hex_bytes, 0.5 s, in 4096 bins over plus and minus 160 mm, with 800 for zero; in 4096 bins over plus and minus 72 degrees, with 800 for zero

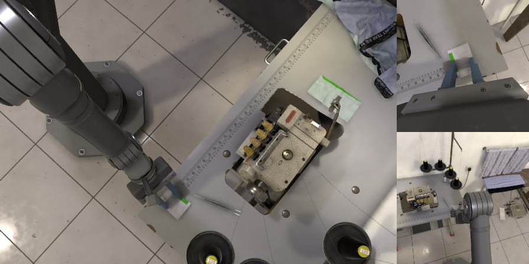R -74 964 17, 42 78 -47, -74 0 -67, 31. Camera 1645, 0 98 20, 100 0 0

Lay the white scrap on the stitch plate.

8368017BD802839803CB2
